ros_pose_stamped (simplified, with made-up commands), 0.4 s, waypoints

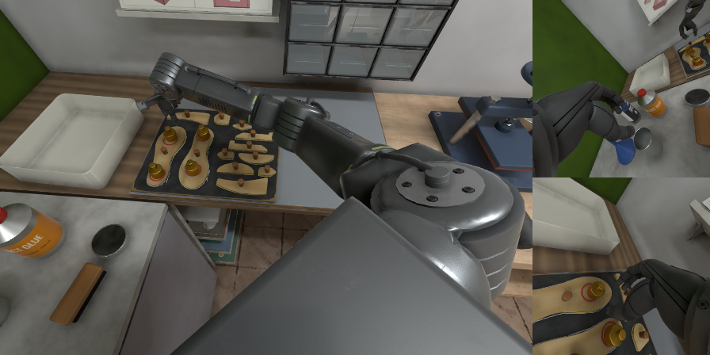R 687 -178 124, 1 1 -100, 100 -5 1, 36, tips 13 15 104, 20 64 106, 5 64 105, -8 34 56, -18 33 50. L 400 339 282, 33 -9 -94, -91 24 -34, 30, tips 13 -18 105, 20 -61 106, 6 -61 106, -8 -34 55, -18 -33 50. Base. Head -40 56. Camera 108 -45 600, 43 -36 -83, -64 -77 0
right_pose: {position: {x: 0.6867, y: -0.1783, z: 0.1238}, orientation: {x: 0.726, y: 0.688, z: 0.007, w: 0.001}}
right_gripper: {position: 0.0363}
right_thumb: {thumb_x: 0.0126, thumb_y: 0.0147, thumb_z: 0.1042}
right_index: {index_x: 0.0197, index_y: 0.0636, index_z: 0.1055}
right_middle: {middle_x: 0.0051, middle_y: 0.0637, middle_z: 0.1052}
right_ring: {ring_x: -0.0081, ring_y: 0.0336, ring_z: 0.0557}
right_little: {little_x: -0.0182, little_y: 0.0328, little_z: 0.0502}
left_pose: {position: {x: 0.4001, y: 0.3390, z: 0.2825}, orientation: {x: -0.601, y: 0.781, z: -0.136, w: 0.104}}
left_gripper: {position: 0.0302}
left_thumb: {thumb_x: 0.0126, thumb_y: -0.0182, thumb_z: 0.1048}
left_index: {index_x: 0.0203, index_y: -0.0610, index_z: 0.1057}
left_middle: {middle_x: 0.0056, middle_y: -0.0610, middle_z: 0.1055}
left_ring: {ring_x: -0.0079, ring_y: -0.0336, ring_z: 0.0552}
left_little: {little_x: -0.0177, little_y: -0.0326, little_z: 0.0499}
base: {forward: 0.0000, left: 0.0000, turn_left: 0.000}
head: {pan: -0.700, tilt: 0.978}

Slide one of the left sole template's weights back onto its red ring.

right_pose: {position: {x: 0.7192, y: -0.1580, z: 0.0886}, orientation: {x: 0.734, y: 0.679, z: -0.002, w: -0.001}}
right_gripper: {position: 0.0364}
right_thumb: {thumb_x: 0.0125, thumb_y: 0.0151, thumb_z: 0.1046}
right_index: {index_x: 0.0197, index_y: 0.0638, index_z: 0.1055}
right_middle: {middle_x: 0.0050, middle_y: 0.0640, middle_z: 0.1054}
right_ring: {ring_x: -0.0082, ring_y: 0.0336, ring_z: 0.0559}
right_little: {little_x: -0.0184, little_y: 0.0328, little_z: 0.0499}
left_pose: {position: {x: 0.3998, y: 0.3399, z: 0.2822}, orientation: {x: -0.600, y: 0.781, z: -0.136, w: 0.103}}
left_gripper: {position: 0.0305}
left_thumb: {thumb_x: 0.0127, thumb_y: -0.0182, thumb_z: 0.1048}
left_index: {index_x: 0.0203, index_y: -0.0617, index_z: 0.1055}
left_little: {little_x: -0.0175, little_y: -0.0327, little_z: 0.0496}
head: {pan: -0.697, tilt: 0.978}
